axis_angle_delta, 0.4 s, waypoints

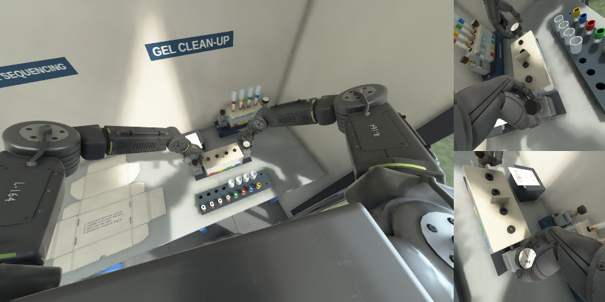R 539 -224 914, -23 -17 -96, 78 56 -28, 43, tips 13 11 105, 20 67 105, 5 67 105, -8 34 55, -18 33 49. L 503 43 912, -14 26 -96, -46 84 29, 31, tips 13 -17 105, 20 -62 106, 5 -61 105, -8 -34 55, -18 -32 49. Base. Head -14 56. Camera 124 -19 1532, 54 -13 -83, -24 -97 0

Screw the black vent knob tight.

right position: 0.0 0.2 0.0; rotation: 0.00 0.00 1.00 58.0; gripper: 4.3; thumb: 0.0 0.0 0.0; index: 0.0 0.0 0.0; middle: 0.0 -0.1 0.0; ring: 0.0 0.0 0.0; little: 0.0 0.0 0.0
left position: 0.2 0.1 0.1; rotation: -0.01 -0.01 1.00 58.2; gripper: 3.1; thumb: 0.0 0.1 -0.1; index: 0.0 0.0 0.0; middle: 0.0 0.1 0.0; ring: 0.0 0.1 0.1; little: 0.0 0.0 0.0
base: 0.0 0.0 0.0
